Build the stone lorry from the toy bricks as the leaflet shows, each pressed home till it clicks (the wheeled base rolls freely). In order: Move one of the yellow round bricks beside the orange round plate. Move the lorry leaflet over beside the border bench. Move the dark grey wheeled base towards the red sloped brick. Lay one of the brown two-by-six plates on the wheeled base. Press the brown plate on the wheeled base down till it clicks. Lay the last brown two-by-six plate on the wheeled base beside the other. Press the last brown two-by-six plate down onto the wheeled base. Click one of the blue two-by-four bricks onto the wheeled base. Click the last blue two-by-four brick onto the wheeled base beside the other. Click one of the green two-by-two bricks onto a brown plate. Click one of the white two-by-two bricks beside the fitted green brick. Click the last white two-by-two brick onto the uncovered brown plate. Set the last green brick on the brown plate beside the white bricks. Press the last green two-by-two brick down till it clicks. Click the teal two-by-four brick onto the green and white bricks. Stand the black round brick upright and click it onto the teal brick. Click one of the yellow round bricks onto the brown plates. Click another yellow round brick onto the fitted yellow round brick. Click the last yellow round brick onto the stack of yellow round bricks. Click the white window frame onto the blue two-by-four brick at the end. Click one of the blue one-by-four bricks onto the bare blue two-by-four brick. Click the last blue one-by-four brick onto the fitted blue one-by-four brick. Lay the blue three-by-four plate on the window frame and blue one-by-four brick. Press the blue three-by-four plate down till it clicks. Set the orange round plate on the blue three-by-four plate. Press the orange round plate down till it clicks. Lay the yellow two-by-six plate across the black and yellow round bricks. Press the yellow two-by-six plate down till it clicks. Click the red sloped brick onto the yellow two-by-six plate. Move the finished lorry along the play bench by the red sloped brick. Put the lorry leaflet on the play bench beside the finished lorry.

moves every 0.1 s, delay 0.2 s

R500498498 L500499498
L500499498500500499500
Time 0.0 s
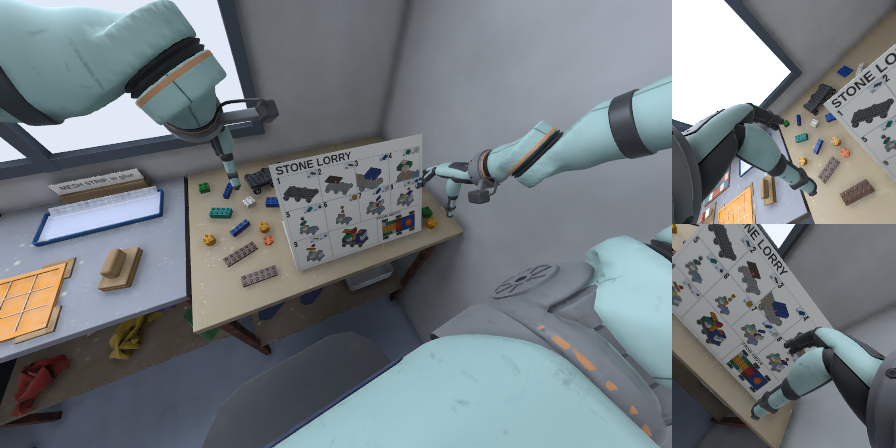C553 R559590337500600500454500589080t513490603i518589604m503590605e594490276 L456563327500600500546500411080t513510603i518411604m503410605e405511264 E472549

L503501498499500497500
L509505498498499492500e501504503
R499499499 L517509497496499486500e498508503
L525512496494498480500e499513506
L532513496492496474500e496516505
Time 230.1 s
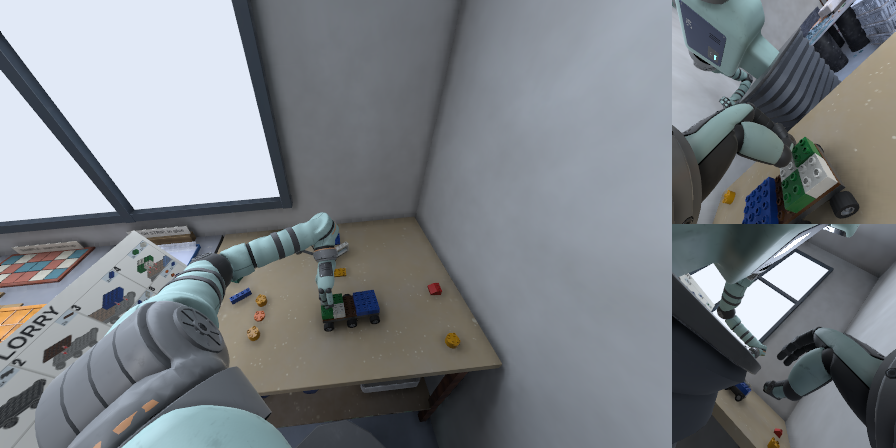C538 R545616242456550575475414543035t513516604i518563606m504564605e547608133 L486634333504596473487528595000t524458571i514457605m505463565e426592327 E540535

L500503499t498501498
L500506499i500502500
L500507499
L500506499
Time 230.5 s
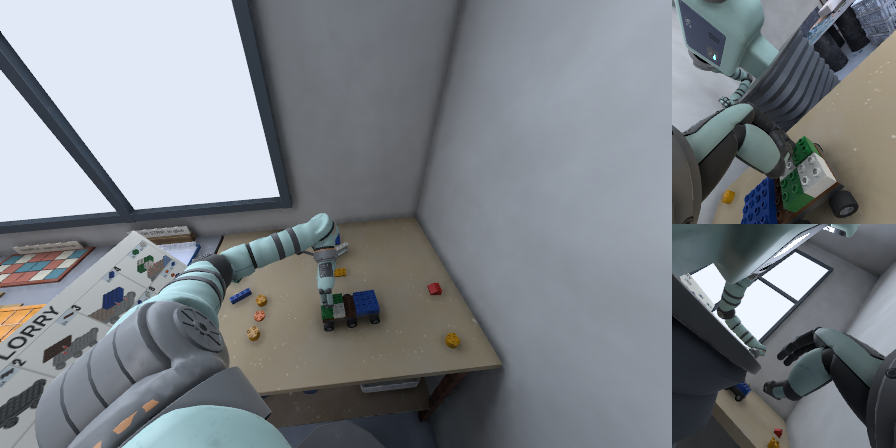C538 R545616242456550575475414543035t513516604i518563606m504564605e547608133 L486635333504596473487528595000t518462568i514460604m505463563e426593327 E540535

L500506499i500499500
L500507499
L500509499
L499509500i499497501
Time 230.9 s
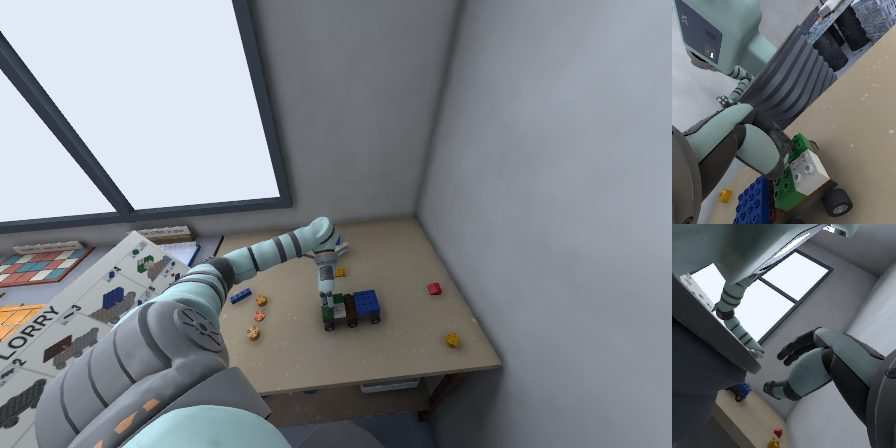C538 R545616242456550575475414543035t513516604i518563606m504564605e547608134 L487638333504596473487528595000t518462568i515461604m505463563e427594326 E540535

L498510500i499496502
hold
Li499497501
L499508500i500498501
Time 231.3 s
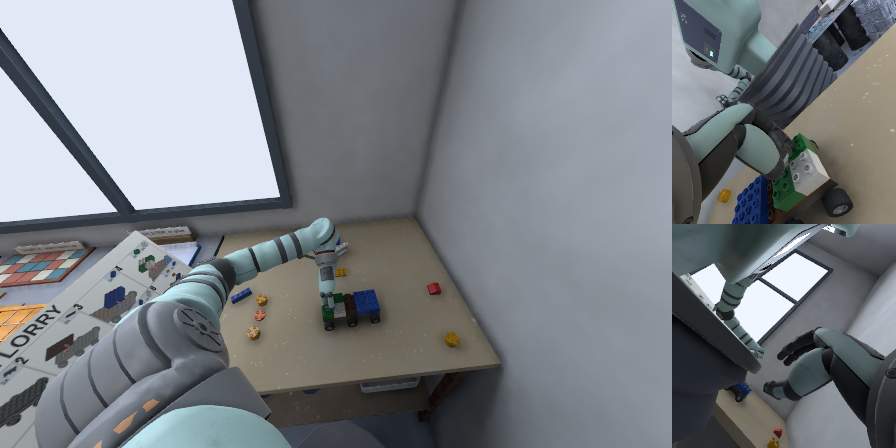C538 R545616243456550575475413543035t513516604i518563606m504564605e547608135 L487638333504596473487528595000t518462568i515461604m505463563e428595327 E540535

L499505499
L499502499
L499498500
L500492499i499498501
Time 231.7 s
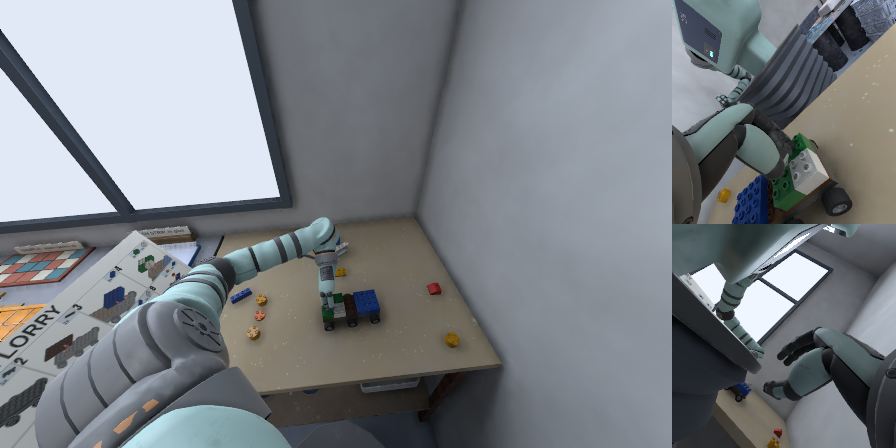C538 R545616242456550575475413543035t513516604i518563606m504564605e547608134 L487638333503596473487528595000t518462568i515461604m505463563e427594327 E540535

L500487498
L500488499
L500493499i500499500
Li500499500
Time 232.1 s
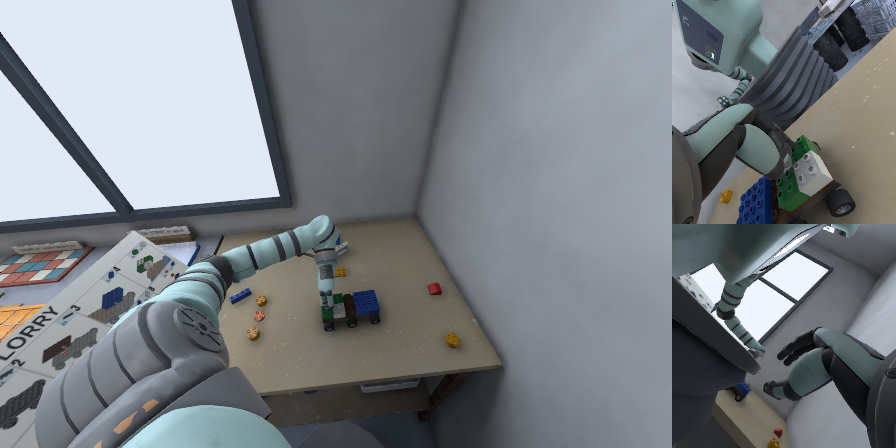C539 R545616242456550575475414543035t513516604i518563606m504564605e547607133 L486635332503596473487527595000t518462568i514460605m505463563e426593326 E540535

Li500499500
hold
hold
L500493499i500499501e499500500
L500487499e498496501
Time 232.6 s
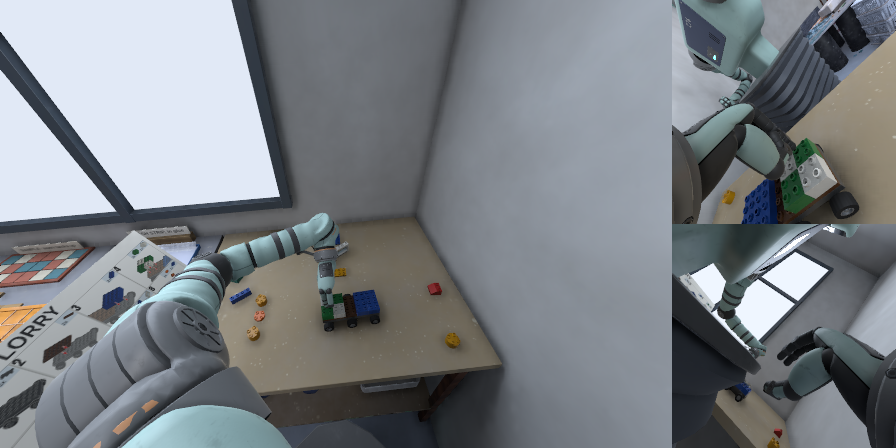C538 R545616242456550575475414543035t513516604i518563606m504564605e547607133 L486634332504596473487528595000t518463568i515461604m505463563e426592327 E540535

L500484499
L500485499e496486506
L500491499e497490505
Le499496502
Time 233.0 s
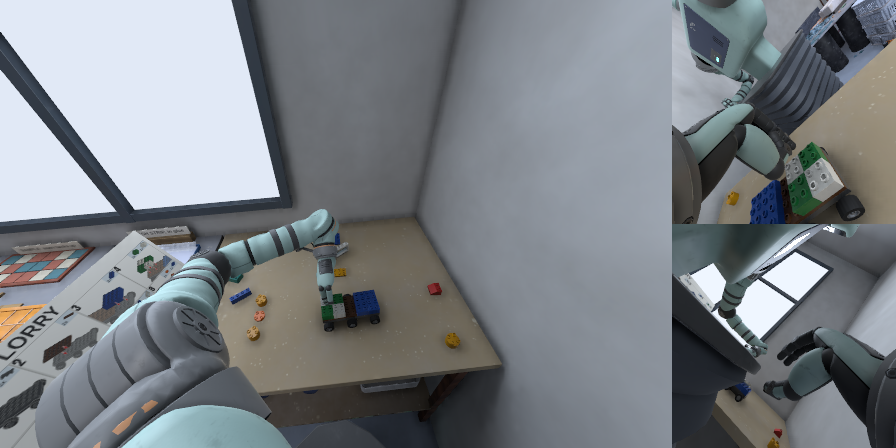C538 R545616242456550575475414543035t513516604i518563606m504564605e547607133 L487631332504596473487527595000t518463568i515461604m505463563e425590328 E540535

hold
hold
Lt500500502i499497501
Lt499502515i499485504m500499509
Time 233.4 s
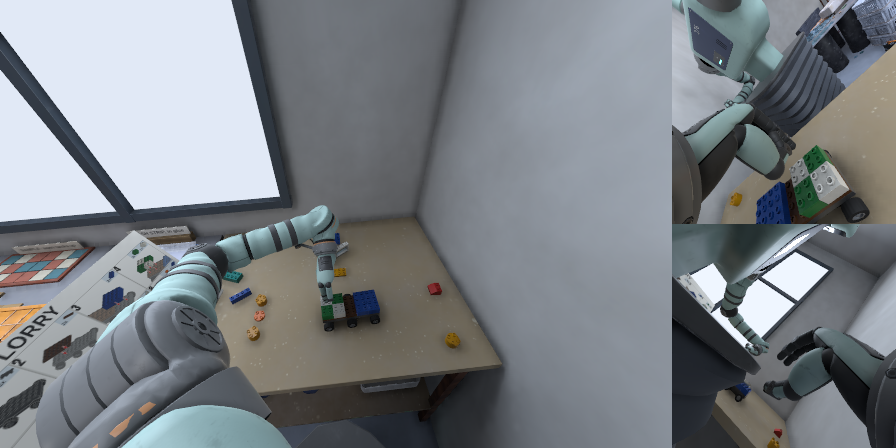C539 R545616242456550575475414543035t513516604i518563606m504564605e547607133 L487628332504596473487527595000t518463568i515460604m505463563e425587329 E540535

Lt497516532i501469504m499488529
Lt496536534i503460500m500469539
Lt496544521i504465497m501452531
Lt498532506i505479496m501463514
Lt499517498i504490497m501474502
